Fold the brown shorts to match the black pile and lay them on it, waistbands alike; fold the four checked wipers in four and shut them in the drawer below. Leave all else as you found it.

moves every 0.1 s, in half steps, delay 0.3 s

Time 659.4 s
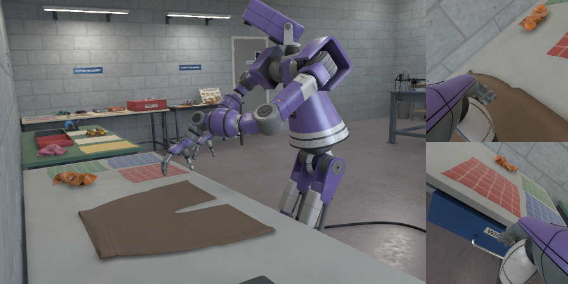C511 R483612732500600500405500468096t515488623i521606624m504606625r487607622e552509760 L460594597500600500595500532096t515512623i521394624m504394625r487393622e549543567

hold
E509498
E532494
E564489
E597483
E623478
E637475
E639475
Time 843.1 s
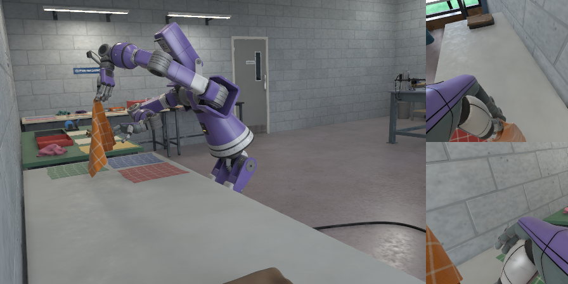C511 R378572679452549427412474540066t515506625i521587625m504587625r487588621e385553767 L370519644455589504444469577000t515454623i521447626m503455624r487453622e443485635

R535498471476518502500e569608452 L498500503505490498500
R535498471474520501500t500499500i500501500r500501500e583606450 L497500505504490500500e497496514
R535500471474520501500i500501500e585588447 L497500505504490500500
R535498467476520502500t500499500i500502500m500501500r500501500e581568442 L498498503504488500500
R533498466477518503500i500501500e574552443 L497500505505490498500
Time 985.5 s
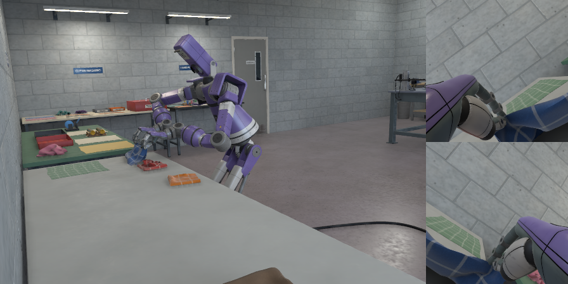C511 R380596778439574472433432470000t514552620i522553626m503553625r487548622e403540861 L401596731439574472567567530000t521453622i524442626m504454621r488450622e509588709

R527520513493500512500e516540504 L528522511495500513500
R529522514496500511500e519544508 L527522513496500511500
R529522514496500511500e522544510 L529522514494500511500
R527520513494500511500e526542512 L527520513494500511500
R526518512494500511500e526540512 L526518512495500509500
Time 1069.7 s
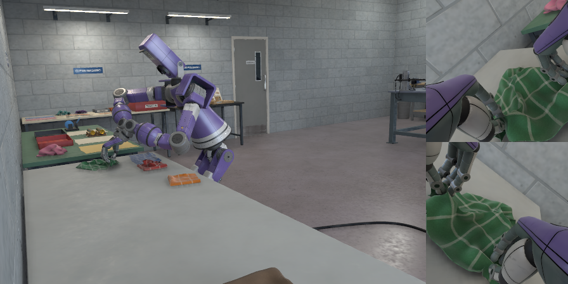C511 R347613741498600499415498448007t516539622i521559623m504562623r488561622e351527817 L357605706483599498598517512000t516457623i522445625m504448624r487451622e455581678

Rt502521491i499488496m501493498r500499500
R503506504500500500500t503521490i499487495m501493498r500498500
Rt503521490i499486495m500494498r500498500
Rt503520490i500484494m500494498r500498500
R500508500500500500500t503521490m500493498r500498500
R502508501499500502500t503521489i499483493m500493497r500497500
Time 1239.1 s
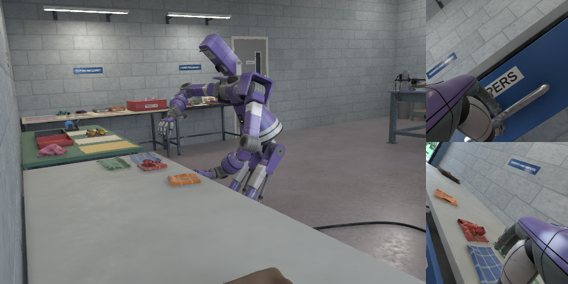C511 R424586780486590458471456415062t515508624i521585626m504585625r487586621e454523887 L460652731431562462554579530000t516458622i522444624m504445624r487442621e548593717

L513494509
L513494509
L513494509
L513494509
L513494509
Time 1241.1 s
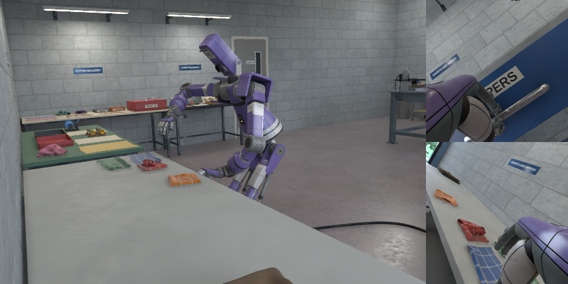C511 R424586780486590458471456415062t515508624i521585626m504585625r487586621e454523887 L471652737431562462554579530000t516458622i522444624m504445624r487442621e554595717

L513494509
L513494509
L513494509
L513496509
L513496509
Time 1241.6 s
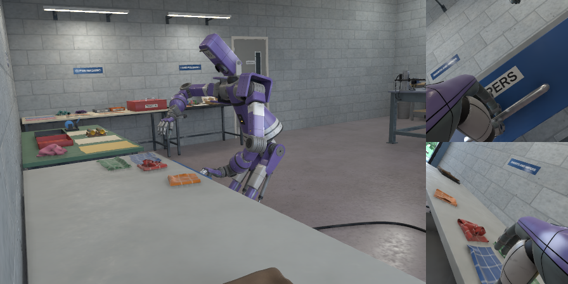C511 R424586780486590458471456415062t515508624i521585626m504585625r487586621e454523887 L473652738431562462554579530000t516458622i522444624m504445624r487442621e556595718

L513494509
L513494509
L513494509
L513494509
L513496509
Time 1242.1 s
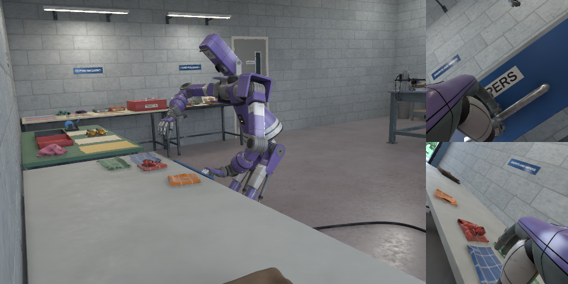C511 R424586780486590458471456415062t515508624i521585626m504585625r487586621e454523887 L476652740431562462554579530000t516458622i522444624m504445624r487442621e558595718

L513496509
L512494511
L513494509
L513496509
L513496509
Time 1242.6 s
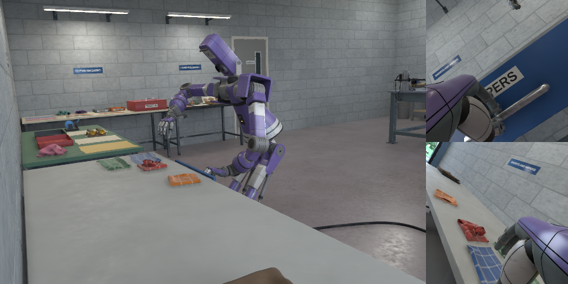C511 R424586780486590458471456415062t515508624i521585626m504585625r487586621e454523887 L479652741431562462554579530000t516458622i522444624m504445624r487442621e559595719

L513494509
L513494509
L512496511
L514496512
L515494510
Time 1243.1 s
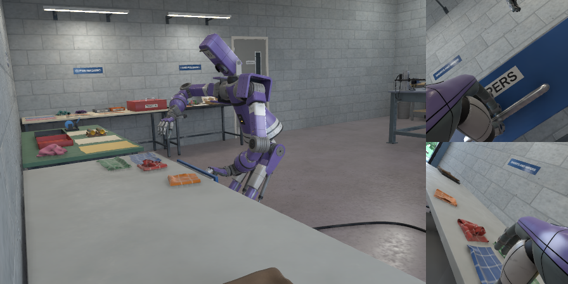C511 R424586780486590458471456415062t515508624i521585626m504585625r487586621e454523887 L482652743431562462554579530000t516458622i522444624m504445624r487442621e561596719

L513494509
L513496509
L512496511
L514494512
L513494509t504473486i498515494m500508497
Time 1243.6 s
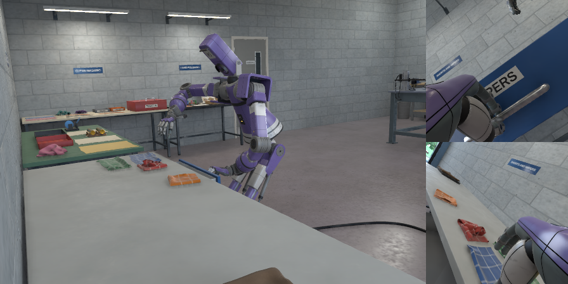C511 R424586780486590458471456415062t515508624i521585626m504585625r487586621e454523887 L484652744431562462554579530000t516458622i522445624m504445624r487442621e562596720

L513494509
L513496509
L513496509
L513494509
L513494509
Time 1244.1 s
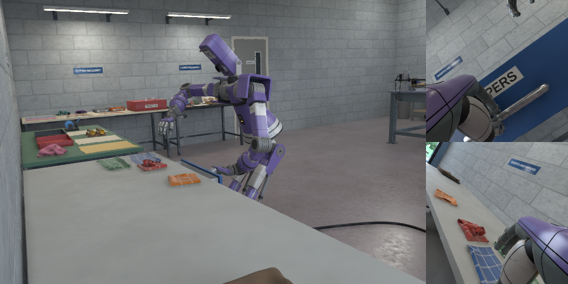C511 R424586780486590458471456415062t515508624i521585626m504585625r487586621e454523887 L487652746431562462554579530000t515458622i519445624m504446624r487442621e564596721

L513494509
L513494509
L513494509
L513494509
L513494509
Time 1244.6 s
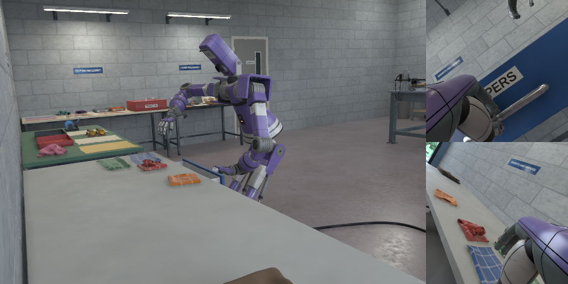C511 R424586780486590458471456415062t515508624i521585626m504585625r487586621e454523887 L490652748431562462554579529000t515458622i519445624m504447624r487442621e565596721

L513494509
L513494509
L513496509
L515496510
L515494510
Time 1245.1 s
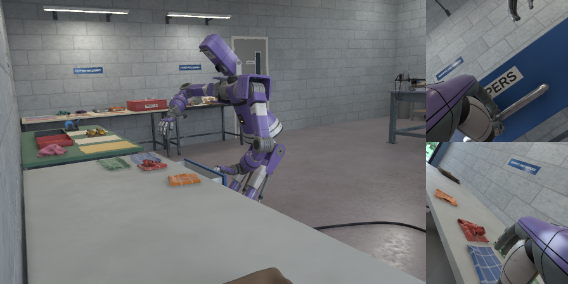C511 R424586780486590458471456415062t515508624i521585626m504585625r487586621e454523887 L492652749431562462554579529000t515458622i519445624m504447624r487442621e567596722

L515494510
L513494509
L513494509
L513494509
L513496509
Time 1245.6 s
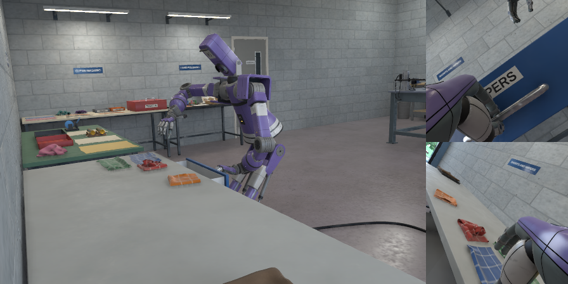C511 R424586780486590458471456415062t515508624i521585626m504585625r487586621e454523887 L495652751431562462554579530000t515458622i519445624m504447624r487442621e568597723

L513496509
L515494510
L515494510
L513494509
L513494509
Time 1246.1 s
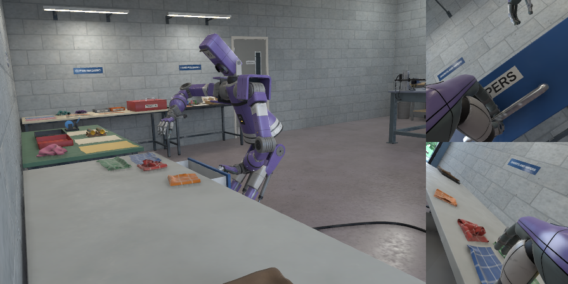C511 R424586780486590458471456415062t515508624i521585626m504585625r487586621e454523887 L498652752431562462554579529000t515458622i519445624m504447624r487442621e570597724

L513496509
L513496509
L513494509
L515494510
L515496510
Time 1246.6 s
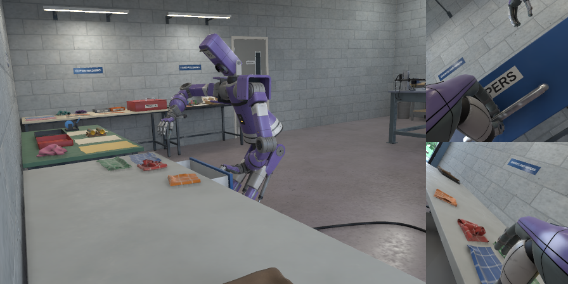C511 R424586780486590458471456415062t515508624i521585626m504585625r487586621e454523887 L501652754431562462554579529000t515458622i519445624m504447624r487442621e571597725

L513496509
L513494509
L513494509
L513494509
L513494509
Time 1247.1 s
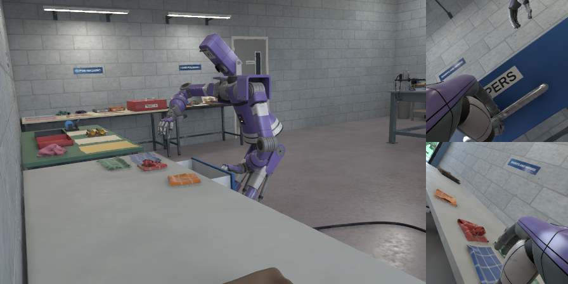C511 R424586780486590458471456415062t515508624i521585626m504585625r487586621e454523887 L504652755431562462554579529000t515457622i519445624m504447624r487442621e572597725

L513494509
L510494508
L506494506
hold
hold
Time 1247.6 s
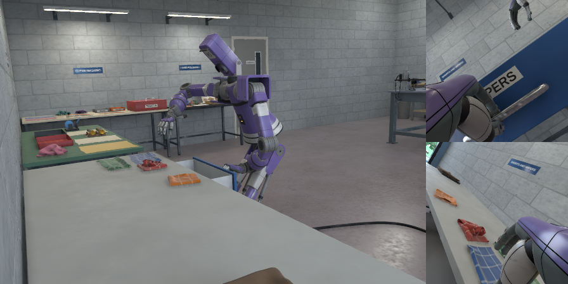C511 R424586780486590458471456415062t515508624i521585626m504585625r487586621e454523887 L506652757431562462554579529000t515458622i519445624m504447624r487442621e574597726

L500500500500500500500
hold
Lt504473486i501515493
hold
L500500500
hold
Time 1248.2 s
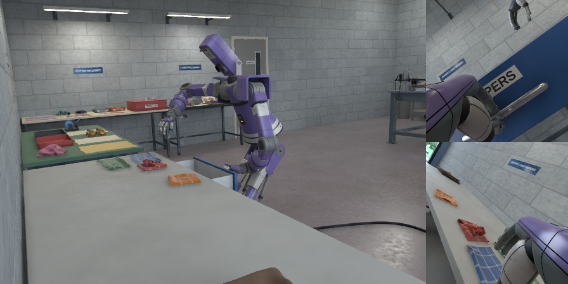C511 R424586780486590458471456415062t515508624i521585626m504585625r487586621e454523887 L506652757431562462554579529000t515456621i519446623m504448623r487443621e573597726

hold
Lt504476486i500514493
Lt503481490i500511496
Lt501493496i501503499m500502499r500501500
Lt500502500i501498501m500499500r500499500
Lt500503499i500497500r500498500
Li500497500m500498500r500498500
Lt500502500i500497500m500497500r500497500
Lt500505501i500495500m500493500r500495500
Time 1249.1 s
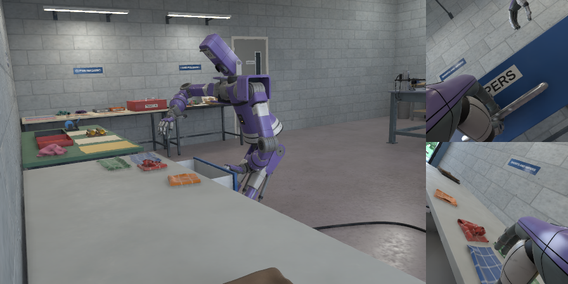C511 R424586780486590458471456415062t515508624i521585626m504585625r487586621e454523887 L506652757431562462554579529000t515458621i520444624m504448623r487443621e573597727

Lt500515503i500488501m500485501r500490501
Lt500515503m500486502r500490501
Li501493501
Li501499501
hold
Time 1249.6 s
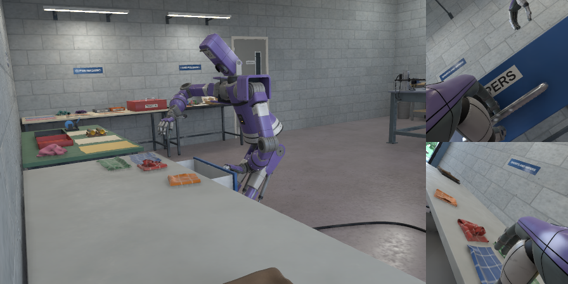C511 R424586780486590458471456415062t515508624i521585626m504585625r487586621e454523887 L506652757431562462554579529023t515471623i520432625m504433624r487433621e573597726

Lt500502500i500499500m500499500r500499500
Lt500507500i500493499m500493500r500493500
Lt500513500i500488500m500488500r500488500
Lt500514500i500486500m500486500r500487500
Lr500491500
hold
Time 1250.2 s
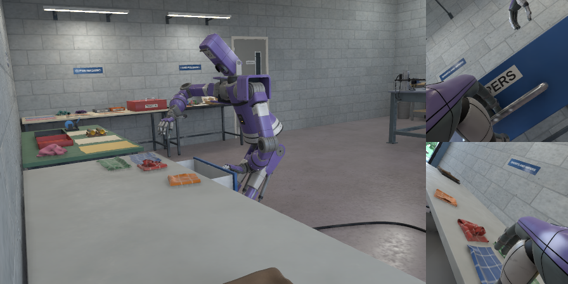C511 R424586780486590458471456415062t515508624i521585626m504585625r487586621e454523887 L506652757431562462554579529038t515480624i521426625m504426625r487425622e574597726

hold
hold
Li500498500
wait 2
Li500497500
hold
L500498500t500501500i500496500m500499500r500499500
L509490500i500495500
R498500499 L518476501501502498500
L517460498502504496500i500499500
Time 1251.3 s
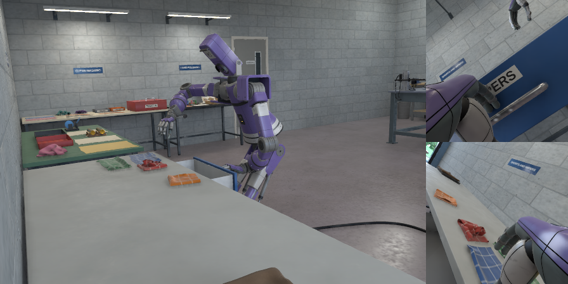C511 R424586780486590458471456415062t515508624i521585626m504585625r487586621e454523887 L506652757431562462554579529062t515492624i521416625m504414625r487414622e574597726

L511444492503508495500i500502500
L508430490503510495500
Rt500499500i500501500m500501500r500501500 L504422489503510495500t500501500i500501500m500499500r500499500e515464440
R500502500500498500500 L498416487505514491500e511458435
R499502502503494499500t500498500i500502500m500502500r500502500 L492414486504516489500t500501500i500499500m500499500r500499500e511452435
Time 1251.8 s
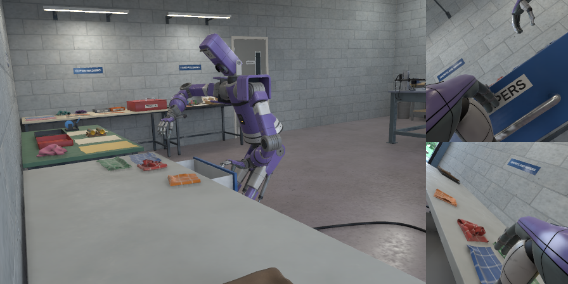C511 R424586780486590458471456415062t515508624i521585626m504585625r487586621e454523887 L510642756432565466558576528064t515493624i521412625m504414625r487413622e579591716

R500502504503492499500r500501500 L481418485504518489500r500499500e507450438
R499502506503492499500t500498500i500502500m500502500r500502500 L471424482504518489500t500502500i500499500m500499500r500498500e501450441
R499506506503490499500 L465436481504520489500
R499506506503488499500t500498500i500502500m500502500r500502500 L463454484502522488500i500499500m500498500
R499506506505486498500 L458468486501524485500t500501500r500499500
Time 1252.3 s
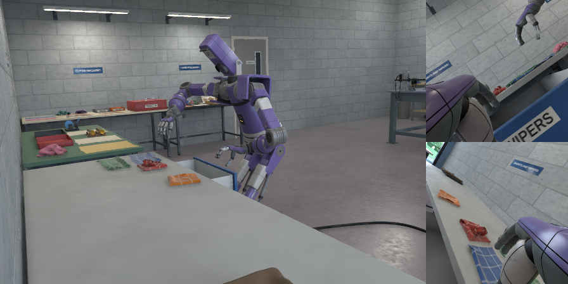C511 R424587781488590459474457413066t515507624i521587626m504587625r487588621e453521886 L507620753435573478569568522066t515493624i521412625m504413625r487412622e581579699

R499504506507486499500t500498500i500502500m500502500r500502500 L451476485501526485500t500502500i500498500
R497504505507486499500e491484488 L445482483501528487500m500498500r500498500
R497508510507484499500t500498500i500502500m500502500r500502500 L441484483499530486500
R498512512507484499500t500498500 L435486485500530484500t500502500i500498500m500498500r500498500
R499512511507484499500t500498500i500502500m500502500r500502500e493498492 L433488486500530484500e452458467
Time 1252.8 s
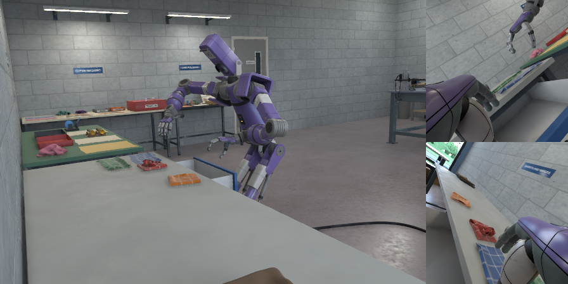C511 R424588783493592462485461409071t515504624i521590626m504590625r487591621e451515883 L496610749443582493582558507070t515496624i521410625m504411625r487410622e577566687

R498510508507484499500t500498500e495498493 L434488484500528484500t500502500i500498500m500498500r500498500
R497510510507484499500t500498500i500502500m500502500r500502500e492502489 L434488484500528484500
R498510508507484499500i500501500e494496490 L436486488500530484500t500502500i500498500m500498500r500498500
R500510509508486498500t500498500i500501500m500502500r500502500e492498486 L440486490500530484500
R500510509507486499500i500501500e494500490 L444486490496530486500t500502500i500498500m500498500r500498500
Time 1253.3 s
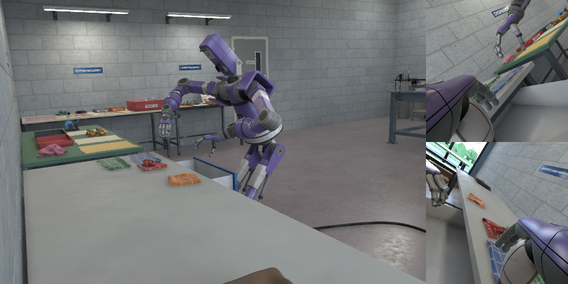C511 R424591786499594467499467406076t515501624i521593626m504592625r487593621e450515880 L478607745456589506588545482075t515498624i521408626m504408625r487407622e564554679

R498510508508486502500t500498500i500502500m500502500e494500490 L444486490495530488500
R498510508508486502500e494500490 L448486492494530490500t500502500i500498500m500498500
R500508509508486502500t500498500i500502500m500502500r500502500e496500491 L448486492494530490500r500498500
R500510509506486501500t500499500e496504491 L448486492494530490500t500502500
R498510508506486501500t500499500i500502500m500502500r500502500e491506491 L449486493492530489500i500499500m500498500r500498500
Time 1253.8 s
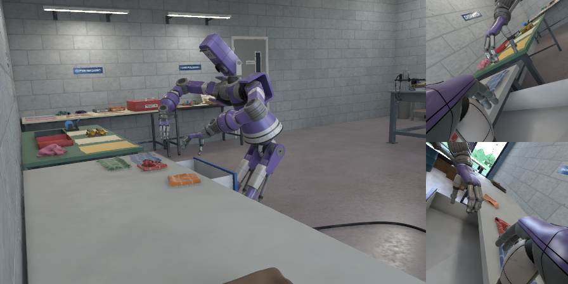C511 R424594788503597474512474404081t515499624i521595626m504595625r487595622e447515877 L463604743470594514584533456080t515501624i521405626m504405625r487405622e545538675

R501510507508486502500t500499500i500501500e491506491 L449486493491530491500i500499500
R501510507508486502500t500498500i500501500r500502500 L448484490493528492500t501501500i500498500r500499500
R501510507506486501500 L453484490493528492500m500499500r500499500e419426572
R499508506506488501500i500501500m500501500 L458486493491526491500t500502500i500499500m500499500r500498500e446466552
R500508504506490501500e495508493 L471492495493522492500e459492537
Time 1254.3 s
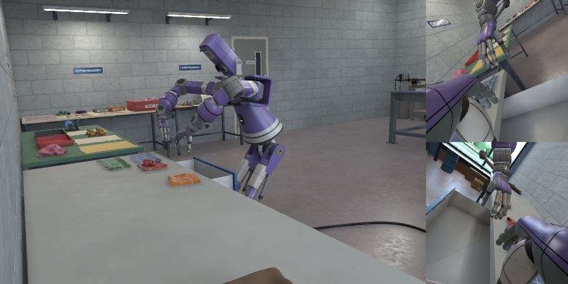C511 R424597791504598482526481405086t515496624i521597626m504597625r487598622e446516874 L449600741483597515569523432085t515503624i521403626m504403625r487403622e516507688

R500506504504492500500e496510498 L479494497497516494500e476496523
L488498500497508496500e485500515
Le496502503
hold
hold
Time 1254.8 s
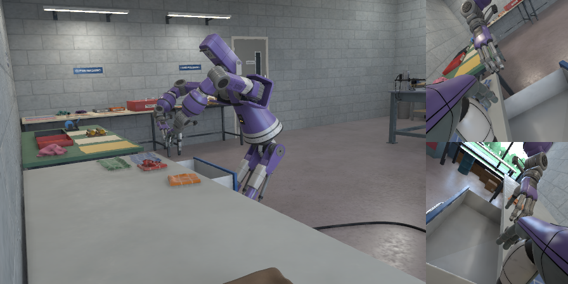C511 R423599793505599487535486407088t515495624i521599626m504598625r487599622e445517873 L441597739492599512556515418088t515505624i521402625m504402625r487401622e507503697

hold
hold
R500494500e503506506 L498494499
R499480497499500502500e508508514 L498478499499502502500e505486498
R498462499e513504518 L498460499e511472497
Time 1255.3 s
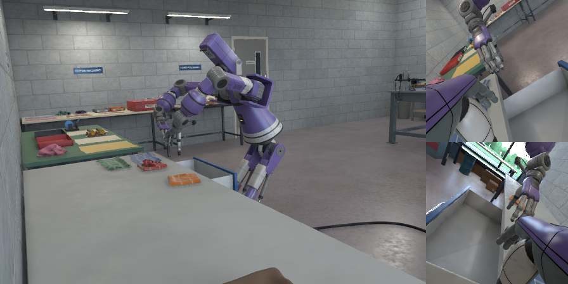C511 R423599793505599487535486407088t515495624i521599626m504598625r487599622e445517873 L441598739492599512555514418088t515505624i521402625m504402625r487401622e507503697

R498456499e514500517 L498454499e512466500
R502468501e514510512 L502470501e507476499
R501484503e513524509 L502486501e505492496
R501500503501500498500e510528508 L502500501501500498500
R502506501
